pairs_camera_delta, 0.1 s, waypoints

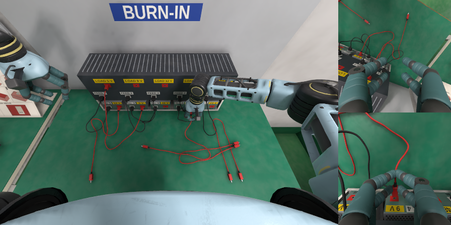R 116 18 660, 1 53 85, -100 3 -1, 0, tips 19 -2 130, 19 7 131, -19 12 130, -19 -10 130. L -350 -55 398, 0 55 83, -91 35 -23, 29, tips 19 23 131, 19 -23 131, -19 -22 131, -19 23 131. Base. Head 0 57. Camera 651, 0 -55 -84

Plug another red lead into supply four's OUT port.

R: position x=+0 y=+1 z=+32 rotation rx=+0.8 ry=+0.1 rz=+0.2 thumb thumb_x=-1 thumb_y=+38 thumb_z=-37 index index_x=+0 index_y=-50 index_z=-65 middle middle_x=+0 middle_y=-50 middle_z=-58 ring ring_x=+0 ring_y=+49 ring_z=-59 | L: position x=+0 y=+1 z=+0 rotation rx=-0.1 ry=+0.0 rz=+0.2 grip=+1 index index_x=+0 index_y=+0 index_z=+0 middle middle_x=+0 middle_y=+0 middle_z=+0 ring ring_x=+0 ring_y=+0 ring_z=+0 | base forward=+0 left=+0 turn_left=+0.0 | head pan=-0.2 tilt=-0.3
